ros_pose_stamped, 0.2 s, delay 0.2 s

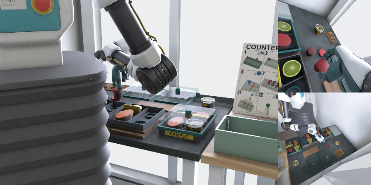R 406 -366 78, 0 0 -100, 99 -16 1, 40, tips 15 18 124, 24 74 125, 6 73 125, -10 40 59, -21 40 54. Base. Camera -807 33 439, 89 -36 -28, -38 -92 -2
pose: {position: {x: 0.4060, y: -0.3664, z: 0.0783}, orientation: {x: 0.763, y: 0.647, z: 0.001, w: 0.002}}
gripper: {position: 0.0401}
thumb: {thumb_x: 0.0149, thumb_y: 0.0183, thumb_z: 0.1242}
index: {index_x: 0.0238, index_y: 0.0736, index_z: 0.1253}
middle: {middle_x: 0.0065, middle_y: 0.0733, middle_z: 0.1251}
ring: {ring_x: -0.0097, ring_y: 0.0398, ring_z: 0.0593}
little: {little_x: -0.0211, little_y: 0.0396, little_z: 0.0537}
base: {forward: 0.0000, left: 0.0000, turn_left: 0.000}

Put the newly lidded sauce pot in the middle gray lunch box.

pose: {position: {x: 0.3413, y: -0.3337, z: 0.0959}, orientation: {x: 0.763, y: 0.647, z: 0.001, w: 0.001}}
gripper: {position: 0.0257}
thumb: {thumb_x: 0.0160, thumb_y: 0.0329, thumb_z: 0.1214}
index: {index_x: 0.0227, index_y: 0.0647, index_z: 0.1236}
middle: {middle_x: 0.0063, middle_y: 0.0672, middle_z: 0.1233}
ring: {ring_x: -0.0097, ring_y: 0.0408, ring_z: 0.0577}
little: {little_x: -0.0212, little_y: 0.0409, little_z: 0.0518}
base: {forward: 0.0000, left: 0.0001, turn_left: 0.000}
